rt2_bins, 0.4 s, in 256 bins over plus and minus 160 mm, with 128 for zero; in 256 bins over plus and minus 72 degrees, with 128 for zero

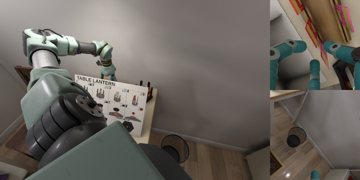R 379 -260 418, 34 78 -52, 92 -39 2, 142, tips 0 -82 147, 71 41 147, -71 41 147. L 308 634 146, 1 0 -100, 73 68 0, 31, tips 0 24 147, 21 -12 146, -20 -12 146. Base. Head 52 47. Camera 72 64 715, 41 54 -73, 79 -61 0

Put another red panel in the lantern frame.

0 128 128 128 128 128 128 0 128 128 128 128 128 128 128 128 128 126 130 123 127 128 126 199 128 128 128 128 128 128 128 128 128 128 128 128 128 128
